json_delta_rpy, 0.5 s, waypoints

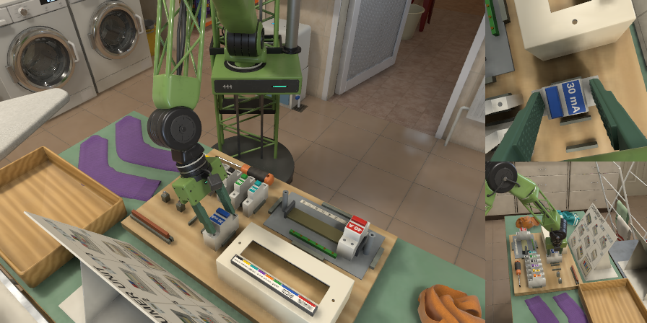R 913 -24 81, 25 36 -90, 82 -57 0, 58. Base. Camera 1437 63 720, -75 -5 -66, -4 100 -3

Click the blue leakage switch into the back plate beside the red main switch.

{"arm": {"position": {"x": -0.5, "y": 0.7, "z": 0.0}, "grip": 0.33}, "base": {"forward": 0.1, "left": 0.1, "turn_left": 0.0}}
